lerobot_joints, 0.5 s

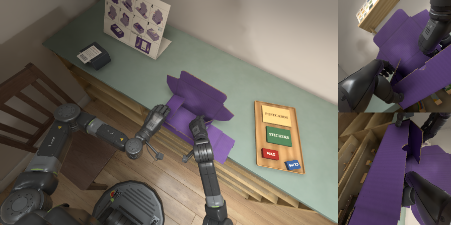R joints 61 23 -44 96 32 -65 -31, 653 -89 826, 62 -25 -75, 41 91 3, 0, tips 14 41 123, 21 55 125, 3 52 124, -12 66 121, -31 79 111. L joints 81 35 -88 121 -7 -87 84, 578 89 874, 67 7 -74, -74 5 -67, 68, tips 15 -5 124, 19 -90 125, 4 -87 125, -12 -83 122, -27 -85 109. Torso joints 172. Base. Camera 319 -62 1602, 37 18 -91, 54 -84 5
{"right_j1.pos": 60.7, "right_j2.pos": 23.3, "right_j3.pos": -44.4, "right_j4.pos": 96.3, "right_j5.pos": 31.5, "right_j6.pos": -65.3, "right_j7.pos": -30.9, "right_grip.pos": 0, "right_thumb_x.pos": 14.1, "right_thumb_y.pos": 41.3, "right_thumb_z.pos": 123.0, "right_index_x.pos": 21.5, "right_index_y.pos": 55.1, "right_index_z.pos": 125.1, "right_middle_x.pos": 3.2, "right_middle_y.pos": 52.4, "right_middle_z.pos": 123.6, "right_ring_x.pos": -12.3, "right_ring_y.pos": 65.5, "right_ring_z.pos": 121.4, "right_little_x.pos": -30.7, "right_little_y.pos": 79.0, "right_little_z.pos": 111.2, "left_j1.pos": 81.4, "left_j2.pos": 35.1, "left_j3.pos": -87.6, "left_j4.pos": 120.9, "left_j5.pos": -6.9, "left_j6.pos": -87.0, "left_j7.pos": 84.2, "left_grip.pos": 71, "left_thumb_x.pos": 14.7, "left_thumb_y.pos": -5.1, "left_thumb_z.pos": 124.1, "left_index_x.pos": 18.9, "left_index_y.pos": -89.8, "left_index_z.pos": 124.9, "left_middle_x.pos": 4.1, "left_middle_y.pos": -87.0, "left_middle_z.pos": 125.3, "left_ring_x.pos": -12.3, "left_ring_y.pos": -83.2, "left_ring_z.pos": 121.6, "left_little_x.pos": -27.4, "left_little_y.pos": -85.0, "left_little_z.pos": 108.9, "t1.pos": 172.3, "forward.pos": 0.0, "left.pos": 0.0, "turn_left.pos": 0.0}

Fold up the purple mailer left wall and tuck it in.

{"right_j1.pos": 60.3, "right_j2.pos": 23.1, "right_j3.pos": -44.6, "right_j4.pos": 95.9, "right_j5.pos": 31.8, "right_j6.pos": -65.1, "right_j7.pos": -30.8, "right_grip.pos": 0, "right_thumb_x.pos": 19.5, "right_thumb_y.pos": 60.9, "right_thumb_z.pos": 113.9, "right_index_x.pos": 21.0, "right_index_y.pos": 49.2, "right_index_z.pos": 122.9, "right_middle_x.pos": 4.7, "right_middle_y.pos": 41.4, "right_middle_z.pos": 117.3, "right_ring_x.pos": -12.2, "right_ring_y.pos": 65.3, "right_ring_z.pos": 121.3, "right_little_x.pos": -30.6, "right_little_y.pos": 78.8, "right_little_z.pos": 111.4, "left_j1.pos": 80.7, "left_j2.pos": 33.5, "left_j3.pos": -88.7, "left_j4.pos": 119.4, "left_j5.pos": -8.2, "left_j6.pos": -87.6, "left_j7.pos": 83.5, "left_grip.pos": 69, "left_thumb_x.pos": 15.4, "left_thumb_y.pos": -5.7, "left_thumb_z.pos": 124.2, "left_index_x.pos": 20.6, "left_index_y.pos": -87.6, "left_index_z.pos": 125.2, "left_middle_x.pos": 4.1, "left_middle_y.pos": -86.4, "left_middle_z.pos": 125.3, "left_ring_x.pos": -12.3, "left_ring_y.pos": -83.6, "left_ring_z.pos": 121.6, "left_little_x.pos": -27.8, "left_little_y.pos": -85.2, "left_little_z.pos": 109.3, "t1.pos": 171.7, "forward.pos": -0.1, "left.pos": 0.0, "turn_left.pos": 0.0}
